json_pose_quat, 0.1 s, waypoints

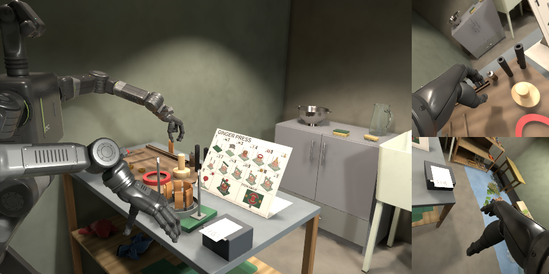R 401 -404 991, 0 0 -100, 99 -17 0, 96, tips 15 -12 123, 21 106 124, 4 106 125, -13 107 122, -28 104 102. L 495 443 966, 1 0 -100, -83 -56 -1, 22, tips 15 -28 124, 24 -65 125, 6 -65 126, -10 -40 66, -21 -40 59. Base. Camera 435 -1117 1434, 13 95 -28, 99 -13 1
{"right": {"position": [0.401, -0.404, 0.991], "rotation": [0.001, -0.765, -0.644, 0.000], "gripper": 0.096, "thumb": [0.015, -0.012, 0.123], "index": [0.021, 0.106, 0.124], "middle": [0.004, 0.106, 0.125], "ring": [-0.013, 0.107, 0.122], "little": [-0.028, 0.104, 0.102]}, "left": {"position": [0.495, 0.443, 0.966], "rotation": [0.001, -0.883, 0.469, -0.005], "gripper": 0.022, "thumb": [0.015, -0.028, 0.124], "index": [0.024, -0.065, 0.125], "middle": [0.006, -0.065, 0.126], "ring": [-0.010, -0.040, 0.066], "little": [-0.021, -0.040, 0.059]}, "base": [0.000, 0.000, 0.000]}

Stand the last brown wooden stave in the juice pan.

{"right": {"position": [0.401, -0.404, 0.990]}, "left": {"position": [0.485, 0.564, 0.938], "rotation": [0.001, -0.919, 0.395, -0.004], "ring": [-0.010, -0.041, 0.065]}}
